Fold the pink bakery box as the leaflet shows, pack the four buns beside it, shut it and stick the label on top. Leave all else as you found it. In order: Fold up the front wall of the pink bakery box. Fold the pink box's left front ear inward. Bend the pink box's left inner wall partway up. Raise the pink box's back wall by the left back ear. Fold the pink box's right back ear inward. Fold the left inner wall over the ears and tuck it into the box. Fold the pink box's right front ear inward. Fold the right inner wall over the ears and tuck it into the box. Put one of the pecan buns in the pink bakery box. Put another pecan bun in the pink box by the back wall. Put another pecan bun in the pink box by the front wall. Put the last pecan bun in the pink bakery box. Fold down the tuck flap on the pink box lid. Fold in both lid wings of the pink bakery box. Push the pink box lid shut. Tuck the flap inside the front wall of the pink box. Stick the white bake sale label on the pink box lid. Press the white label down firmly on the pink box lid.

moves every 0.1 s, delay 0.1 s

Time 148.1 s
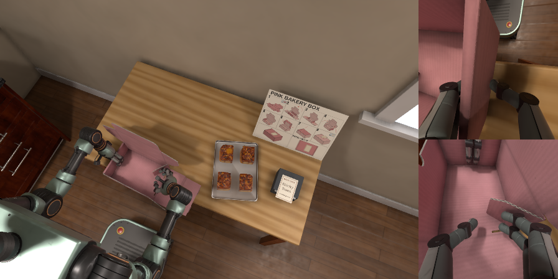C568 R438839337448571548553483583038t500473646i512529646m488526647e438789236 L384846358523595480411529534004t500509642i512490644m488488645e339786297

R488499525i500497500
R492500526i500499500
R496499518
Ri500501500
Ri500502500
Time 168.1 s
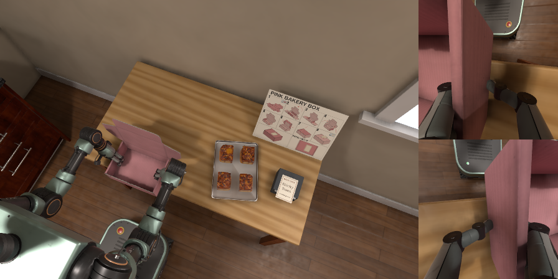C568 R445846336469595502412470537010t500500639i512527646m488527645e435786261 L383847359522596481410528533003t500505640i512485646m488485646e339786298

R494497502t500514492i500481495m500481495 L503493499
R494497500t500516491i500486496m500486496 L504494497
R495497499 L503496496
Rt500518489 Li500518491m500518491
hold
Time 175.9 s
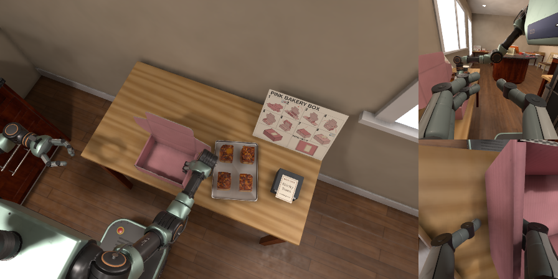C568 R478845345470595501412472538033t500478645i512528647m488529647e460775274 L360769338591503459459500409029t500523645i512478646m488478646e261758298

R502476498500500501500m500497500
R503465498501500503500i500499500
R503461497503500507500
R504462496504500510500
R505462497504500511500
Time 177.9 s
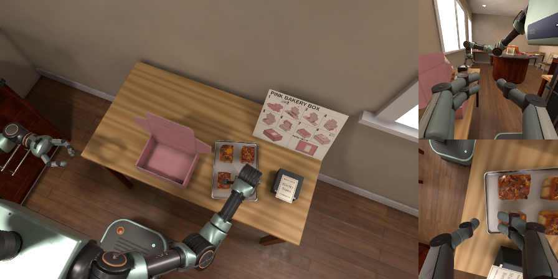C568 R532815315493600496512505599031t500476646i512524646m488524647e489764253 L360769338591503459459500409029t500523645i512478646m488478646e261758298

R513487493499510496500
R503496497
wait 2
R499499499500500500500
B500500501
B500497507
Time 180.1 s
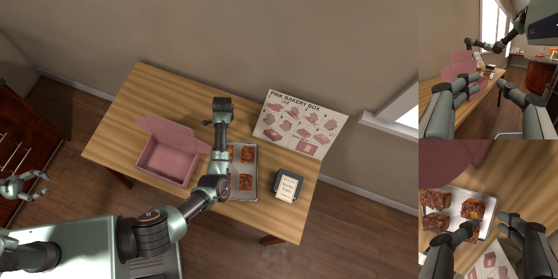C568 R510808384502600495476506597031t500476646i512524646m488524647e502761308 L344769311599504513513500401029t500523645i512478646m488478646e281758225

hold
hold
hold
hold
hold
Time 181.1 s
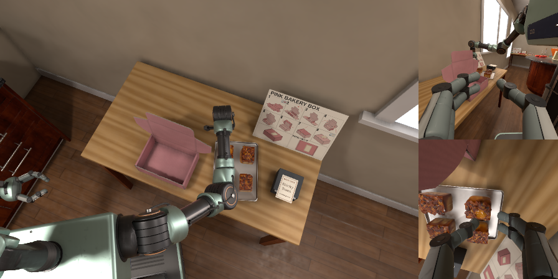C568 R517815375510600497499503600031t500476646i512524646m488524647e510762297 L344769311599503514514500401029t500523645i512478646m488478646e281758223

R504505493
R500500500500501500500
R499499500
hold
Rt500496500i500504500m500504500
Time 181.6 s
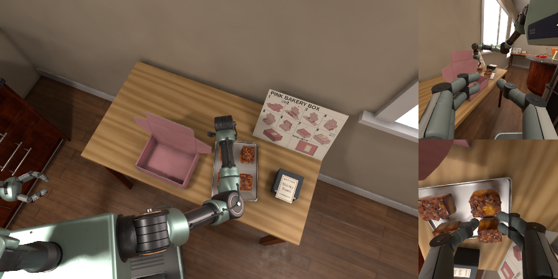C568 R520819370514599498513500599031t500476646i512524646m488524647e514761291 L344769311599503514514500401029t500523645i512478646m488478646e282758223

Rt500487500i500512500m500512500
Rt500480500i500520500m500520500
Rt500475500i500525500m500525500
Rt500480500i500520500m500520500
hold
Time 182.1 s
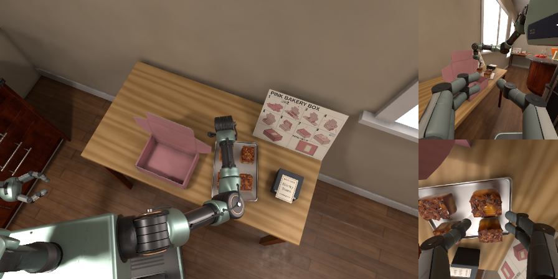C568 R520819370514599498513500599068t500457646i512542647m488542647e514761291 L344769311599503514514500401029t500523645i512478646m488478646e282758223

hold
hold
Ri500501500
hold
R500501499500499500500
R499513499500495500500
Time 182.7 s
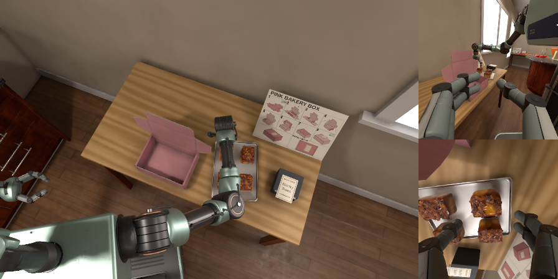C568 R520819370514599498513500599092t500445646i512554647m488553647e514761291 L344769311599503514514500401029t500523645i512478646m488478646e282758223

R498526499500492500500
R498532499500492500500
R498533500500495500500
R499532500
R499531499
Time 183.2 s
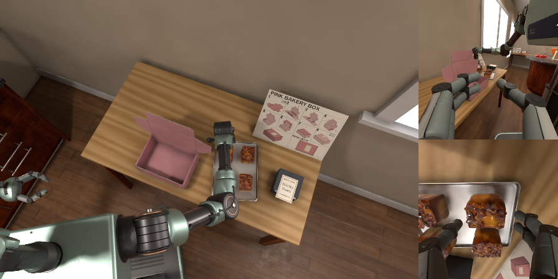C568 R520832370513599499502500600092t500445646i512554647m488554647e509767291 L344769311599503514514500401029t500523645i512478646m488478646e282758223

R500518499
R500505499
hold
hold
Rt500509500i500492500m500493500
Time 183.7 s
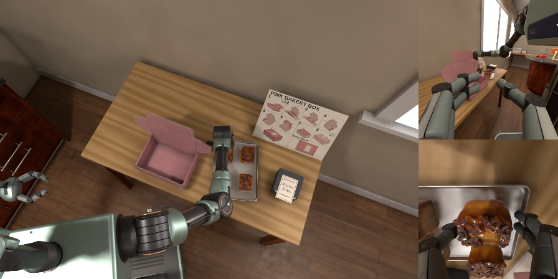C568 R519841370514599499502500600092t500445646i512554647m488554647e505769292 L344769311599503514514500401029t500523645i512478646m488478646e282758223

Rt500513500i500489500m500489500
Ri500489500m500489500
Ri500489500m500489500
R500499499500499500500t500504500i500495500m500495500
Rt500505500i500495500m500495500
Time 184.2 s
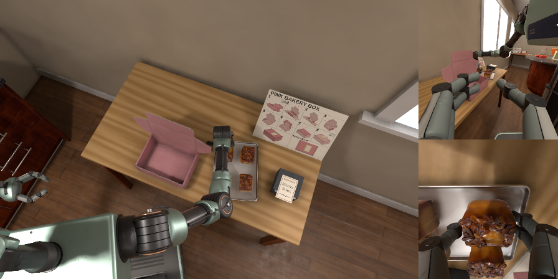C568 R519841370514599499502500600071t500455646i512543647m488543647e505769292 L344769311599503514514500401029t500523645i512478646m488478646e282758223

Rt500497500i500499500m500499500
Rt500500499i500495499m500495499
R500494499t500501499
R500485499
R500474499i500496500
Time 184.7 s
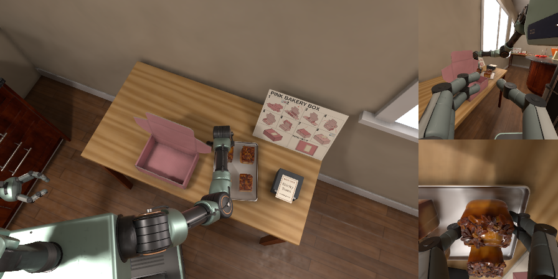C568 R519841370514599499501500600068t500454645i512539646m488540646e505769292 L344769311599503514514500401029t500523645i512478646m488478646e282758223

R500465499t500503500m500496500
R501460499
R500459499t500504500i500497500
R506460504500496500500i500497500
R518462514500488501500i500497500m500497500
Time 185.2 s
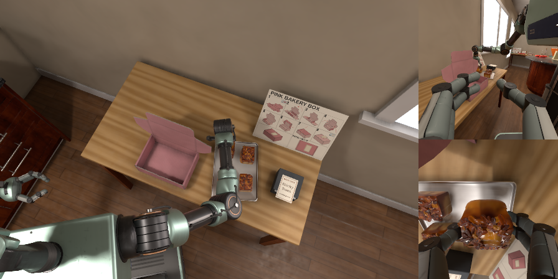C568 R519823370514599500501500600065t500455645i512537646m488537646e513763291 L344769311599503514514500401029t500523645i512478646m488478646e282758223

R524471507500483501500t500504500i500497500
R520489484500483501500i500497500m500497500
R512504465500487501500m500497500
R504512458500492501500i500497500
R499514461500496500500t500504500m500497500
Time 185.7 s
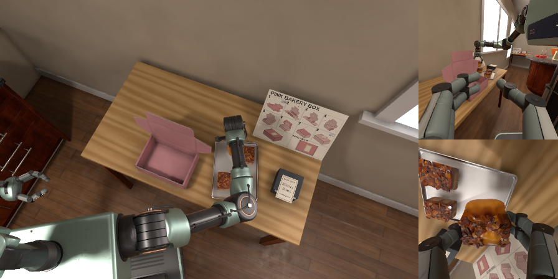C568 R528813367512599503476500597063t500457645i512536647m488536647e526749285 L344769311599503514514500401029t500523645i512478646m488478646e281758223

R497508477i500497500
R498503492m500497500
R499500500499500501500i500497500
Rm500497500
Rt500504500
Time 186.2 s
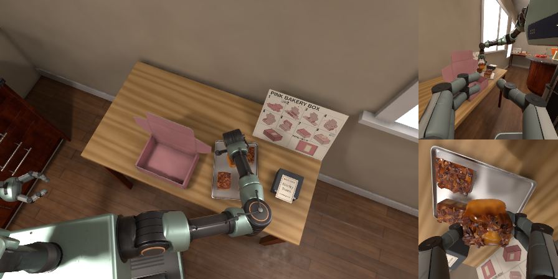C568 R528817357512599503473500596061t500457646i512535647m488536647e533738279 L344769311599503514514500401029t500523645i512478646m488478646e282759223

Ri500497499
Rm500497499
Ri500497499
R499498499
hold
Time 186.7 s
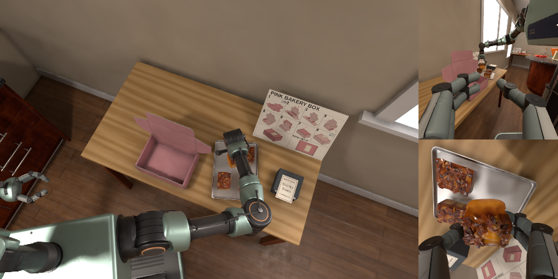C568 R528817356512599503473501596059t500458646i512534646m488534646e533738279 L344769310599503514514500401029t500523645i512478646m488478646e282758223

R500498498i500498500m500498500
Rt500502500
hold
B499503500
B494512499
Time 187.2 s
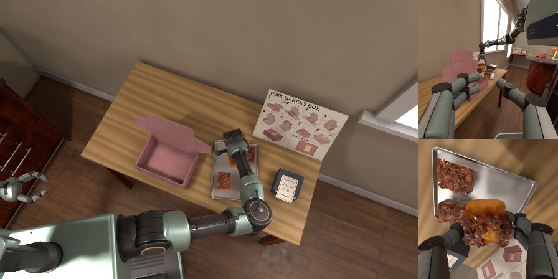C568 R528817356512599503473501596059t500458646i512534647m488534646e533738279 L344769311599503514514500401029t500523645i512478646m488478646e282758223

B488527498
B482540498
B479546498
B479544498
B483536498
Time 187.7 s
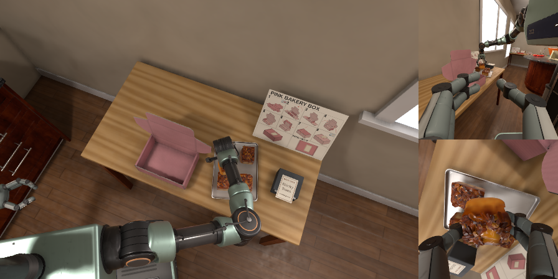C568 R515817346511599502473501596059t500458646i512534647m488534646e520737269 L331769301599504513513500401029t500523645i512478646m488478646e267757214

B490522499
hold
hold
hold
hold
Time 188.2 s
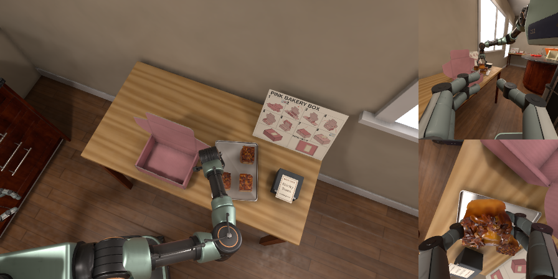C568 R506817339512599503473501596059t500458646i512534647m488534646e510738261 L322769295599503513513500401029t500523645i512478646m488478646e259759208

hold
hold
hold
hold
hold
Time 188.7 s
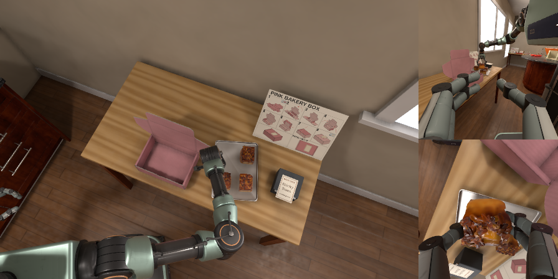C568 R506817339512599503473501596059t500458646i512533647m488534646e511737262 L321769295599503513513500401029t500523645i512478646m488478646e259758208

hold
R475493496500492500500
R450487493500484500500
R439485492500481500500
R439485493500481501500
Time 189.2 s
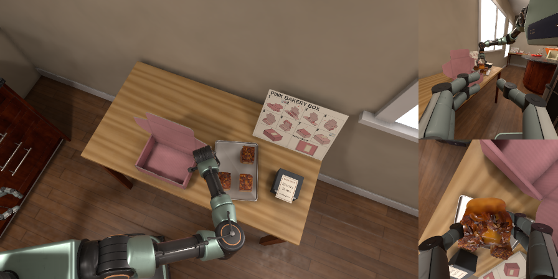C568 R496815338511599504463501593059t500458646i512533647m488534646e510738261 L322769295599503513513500401029t500523645i512478646m488478646e259758208

R440486495501481501500i500499500
R441488497501481501500
R444490501500482500500m500499500
R446492507500482500500
R455500521501483500500i500498500
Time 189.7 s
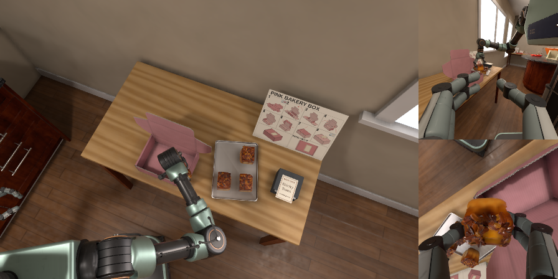C568 R464809336508599508433500574059t500458646i512534647m488534647e494764261 L322769295599504513513500401029t500523645i512478646m488478646e259758208

R465508537501484500500m500498500
R474512548500486499500
R479512553500486499500
R480511554501485499500
R480508553502485499500
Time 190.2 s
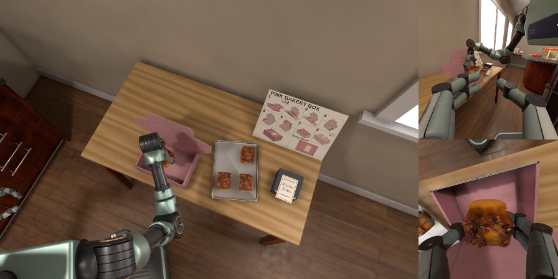C568 R446812357506599510414500552059t500458646i512534647m488535647e458781278 L321769295599503513513500401029t500523645i512478646m488478646e259758208

R486504537502490499500
R495501514502496500500
Rt500501500
hold
hold
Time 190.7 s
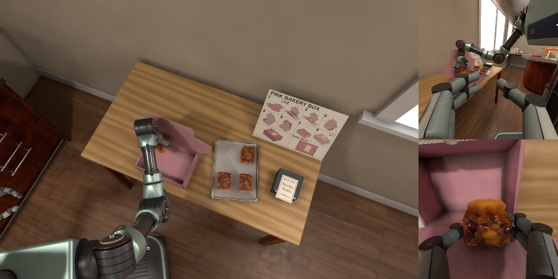C568 R439815372505599513408500538059t500458646i512534647m488535647e448778289 L321769295599503513513500401029t500523645i512478646m488478646e258758208

R501500500t500503500
R501504500m500497500
R502515499500499500500i500497499
R503525497
R502530497i500498500m500498500
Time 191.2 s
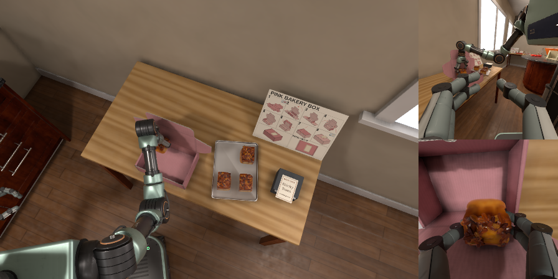C568 R440818372505599513408500538059t500458646i512533647m488534647e448778288 L321769295599503513513500401029t500523645i512478646m488478646e259758208

R501530499
R501531499t500502499i500499500
R500528499m500499500
R500522499t500501500
R501515499
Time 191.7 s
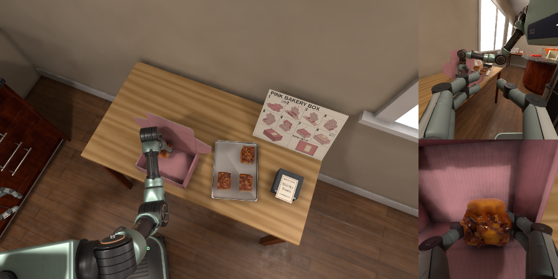C568 R440835372505599513407500538059t500458645i512533647m488534647e446780285 L322769295599503513513500401029t500523645i512478646m488478646e259758208

R501512499m500499499
R500511499
R500505499t500503500m500498500
Rt500505500i500497500m500497500
hold
